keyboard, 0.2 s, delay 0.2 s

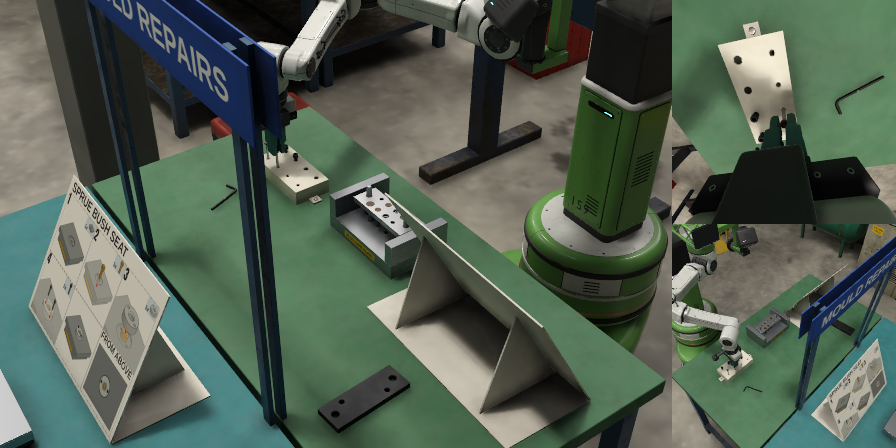R -168 1152 1780, 0 100 0, -83 0 -56, 10. Base. Camera 2103, -2 61 79, 100 3 0

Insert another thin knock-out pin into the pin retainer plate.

> r26 x10
